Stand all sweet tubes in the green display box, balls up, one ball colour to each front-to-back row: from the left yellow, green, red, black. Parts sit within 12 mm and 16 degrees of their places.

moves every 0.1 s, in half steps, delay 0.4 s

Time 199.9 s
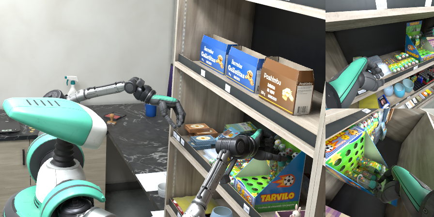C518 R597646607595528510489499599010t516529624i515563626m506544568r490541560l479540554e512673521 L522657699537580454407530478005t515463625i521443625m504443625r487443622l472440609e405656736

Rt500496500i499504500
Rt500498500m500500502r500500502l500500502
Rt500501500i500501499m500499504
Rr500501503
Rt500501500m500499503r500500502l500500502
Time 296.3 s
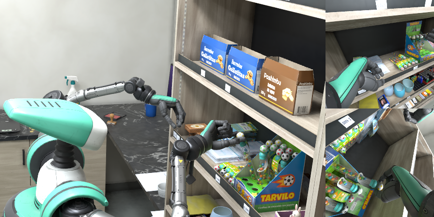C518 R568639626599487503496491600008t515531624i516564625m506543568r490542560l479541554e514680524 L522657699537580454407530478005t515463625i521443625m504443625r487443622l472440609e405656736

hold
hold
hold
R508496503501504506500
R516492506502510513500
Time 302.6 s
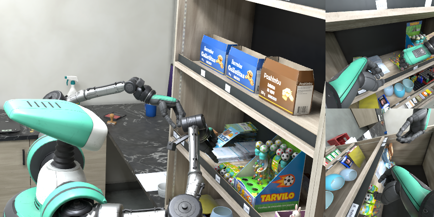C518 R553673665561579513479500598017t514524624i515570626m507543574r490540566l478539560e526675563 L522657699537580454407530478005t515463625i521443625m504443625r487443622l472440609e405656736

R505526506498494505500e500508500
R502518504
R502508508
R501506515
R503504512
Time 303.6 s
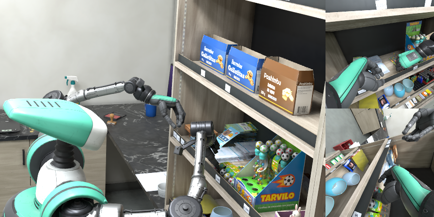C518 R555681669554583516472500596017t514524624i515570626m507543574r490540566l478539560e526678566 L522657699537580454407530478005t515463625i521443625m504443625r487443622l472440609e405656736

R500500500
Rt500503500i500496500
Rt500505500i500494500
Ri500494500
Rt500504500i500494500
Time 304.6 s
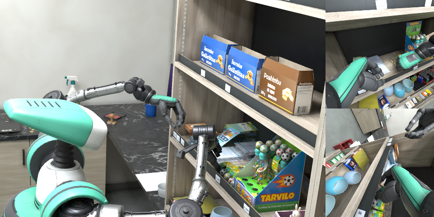C518 R557683668554583516472500596011t514528624i515565626m507543574r490540566l478539560e526680565 L522657699537580454407530478005t515463625i521443625m504443625r487443622l472440609e405656736

hold
hold
hold
R497488499501500493500
R493476499504500485500
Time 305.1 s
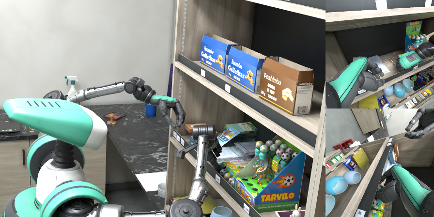C518 R557683668554583516472500596011t515527625i515563625m507543573r490540565l479539559e526679565 L522657699537580454407530478005t515463625i521443625m504443625r487443622l472440609e405656736

R490460498507500477500
R489450496509500469500
R494444496511500463500
R499444498510500462500
R504446500510500462500
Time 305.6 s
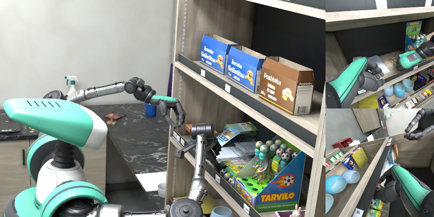C518 R557681668558580516472500596011t515527625i515563625m507543573r490540565l479539558e526679564 L523657699537580454407530478005t515463625i521443625m504443625r487443622l472440609e405656736

R508448503512500461500
R513452505512500461500
R519454506511498459500
R523458507509498460500e499498489
R528464507510500462500e499500489
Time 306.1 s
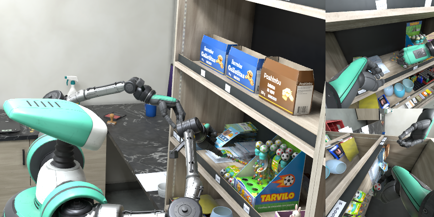C518 R557667668579558523472500596011t515527625i515563625m507543573r490540565l479539558e526676560 L522657699537580454407530478005t515463625i521443625m504443625r487443622l472440609e405656736

R533468508512500461500t499501499r500500499
R534472510512500461500
R530482508508500467500
R523488507507500477500t500502500
R512494503503500488500
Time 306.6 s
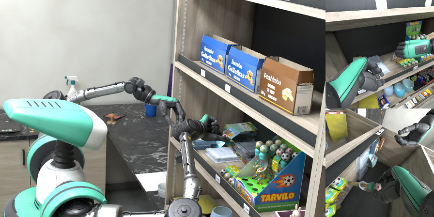C518 R562655670593525527472500596011t515527625i515563625m507543573r490540565l479539558e526675558 L522657699537580454407530478005t515463625i521443625m504443625r487443622l472440609e405656736

R504496503502500495500
R500498500
hold
hold
hold
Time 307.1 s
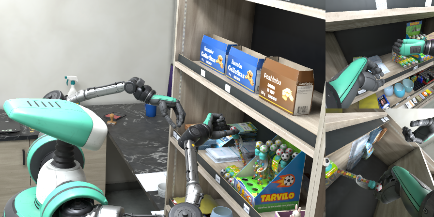C518 R569649672596501528472500596011t515527624i515563625m507543573r490540564l479539558e526679558 L522657699537580454407530478005t515463625i521443625m504443625r487443622l472440609e405656736

hold
hold
hold
hold
R500498500t501506498i501496499m500500499
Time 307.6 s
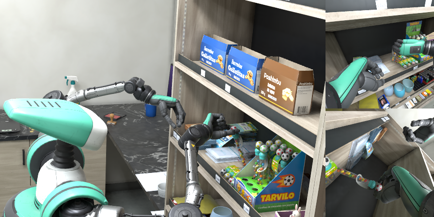C518 R569649672596500528472500596011t515527624i515563625m507543573r490540564l479539558e526679558 L522657699537580454407530478005t515463625i521443625m504443625r487443622l472440609e405656736

R500496500t501510497i501492498m500500497r500501498l500501498
R497492499t501513497i502488497r500500497
R495484498m500500497l501501497
R489474496m500500497r500500497
R475462490t501512497m500500497r500500497l501501498
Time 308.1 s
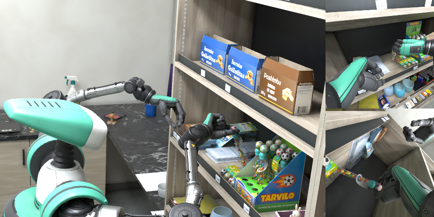C518 R569649672596500528472500596010t515528624i515563625m507543572r490540564l479539558e526679558 L522657699537580454407530478005t515463625i521443625m504443625r487443622l472440609e405656736

R460452482499502503500m500500497l500500498
R444446472500506504500m500500497r500501497l500500498
R436448460501508506500
R443460443500510504500m500500497l500501498
R459472424502510504500
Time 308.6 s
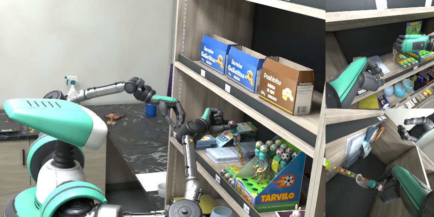C518 R566643671596500528472500596008t515530624i516562625m507544568r490540560l479541554e526676558 L523657699537580454407530478005t515463625i521443625m504443625r487443622l472440609e405656736

R478484408504512503500m500501498r499501499
R491492398505512502500
R497496393505514502500e476504414
R499498392505514502500e470508415
R502498394504512503500e466514416
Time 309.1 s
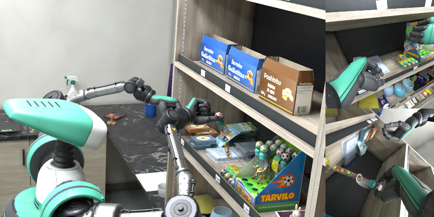C518 R553633657598503521479499598008t515530624i516562625m507544564r491541557l479541552e524670552 L522657699537580454407530478005t515463625i521443625m504443625r487443622l472440609e405656736

R509498400503512501500e462514421
R515500402503512501500
R518502405503510501500
R518502409501508502500
R516500419500506500500
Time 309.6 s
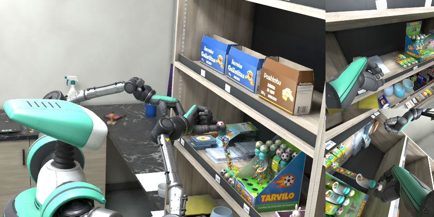C518 R553632630599504511489494599009t515530624i516562625m507545563r490542557l478541552e518673532 L522656699537580454407530478005t515463625i521443625m504443625r487443622l472440609e405656736

R513498440500504500500
R510498462
R506498481
hold
hold
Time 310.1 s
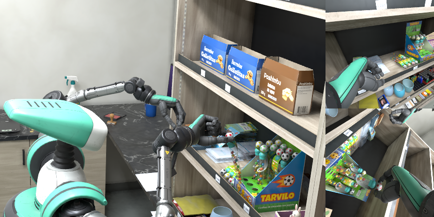C518 R557632607600503504496493600009t515530624i516562625m507545563r490542557l478541552e505676513 L522657699537580454407530478005t515463625i521443625m504443625r487443622l472440609e405656736

hold
hold
hold
R503504505505502496500t501510497i502490497r500501499
R505508511507502492500t501509497i501491497
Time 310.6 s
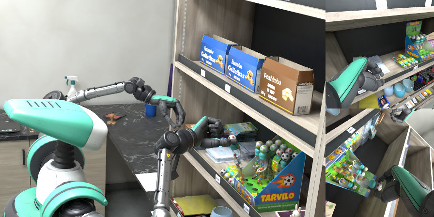C518 R558632603600504503497493600009t515530624i516562625m507545563r490542557l478541552e501677509 L522657699537580454407530478005t515463625i521443625m504443625r487443622l472440609e405656736

R519510515509502491500t501508498
R532508516507500492500i501492498
R545506516t501508498
R550504516t500508498i501493498
R545502514
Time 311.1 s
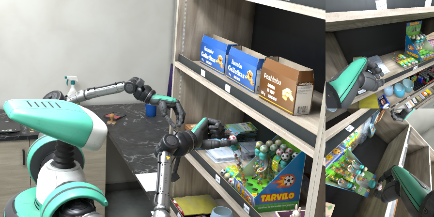C518 R559633605600500502498490599009t515529624i516562625m507545563r490543556l478541551e502678509 L522657699537580454407530478005t515463625i521443625m504443625r487443622l472440609e405656736

R534500510t500507498
R518500505
hold
hold
hold
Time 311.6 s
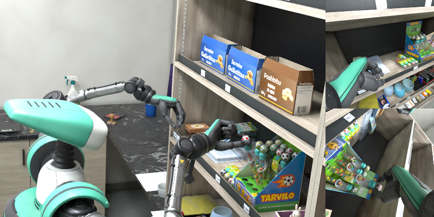C518 R570634609600498502497487599009t515529624i516563625m507545563r490543556l478541551e506680513 L523657699537580454407530478005t515463625i521443625m504443625r487443622l472440609e405656736

hold
hold
hold
R503504501
R505508502
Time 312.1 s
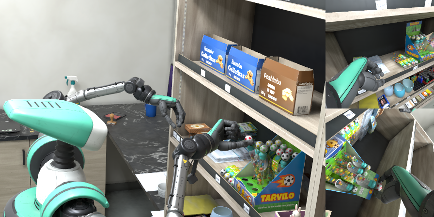C518 R571634609600498502497487599009t515529624i516562625m507545563r490543556l478541551e507680514 L522656699537580454407530478005t515463625i521443625m504443625r487443622l472440609e405656736

R504512503
R500514500
R500514500
R499514498
R499514498
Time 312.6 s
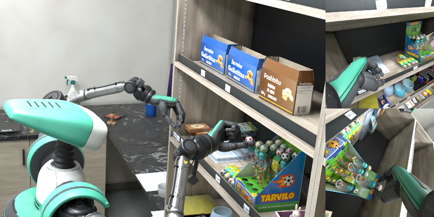C518 R572635609600498503497487599009t515529624i516562625m507545563r490543556l478541551e507681514 L522657699537580454407530478005t515463625i521443625m504443625r487443622l472440609e405656736

R497514499
hold
hold
hold
hold
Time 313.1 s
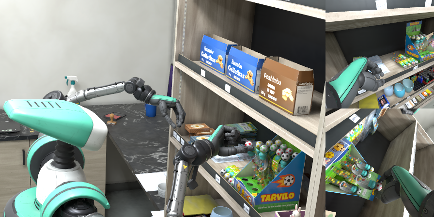C518 R572639609600497502497487599009t515529624i516562625m507545563r490543556l478541551e506682513 L522657699537580454407530478005t515463625i521443625m504443625r487443622l472440609e405656736

R500500500
hold
hold
hold
R511496499498498505500
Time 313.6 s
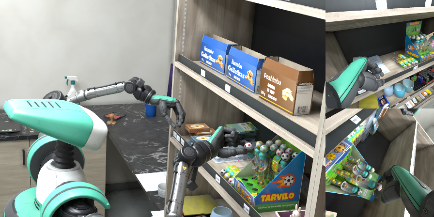C518 R572640609600498502497487599009t515529624i516562625m507545563r490543556l478541551e505682513 L522657699537580454407530478005t515463625i521443625m504443625r487443622l472440609e405656736

R522492500494492512500
R530490501492484515500
R529492499492478515500
R523494498490472512500
R518496496491466509500e496490495
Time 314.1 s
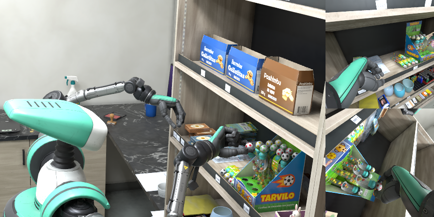C518 R573640609600500503497488599009t515529624i516562625m507545563r490543556l478541551e506682513 L522657699537580454407530478005t515463625i521443625m504443625r487443622l472440609e405656736

R516496497492464506500
R513496496492464506500
R514498497492464506500
R515498499492462506500
R515498499492462506500t502507499i501494499m500500501
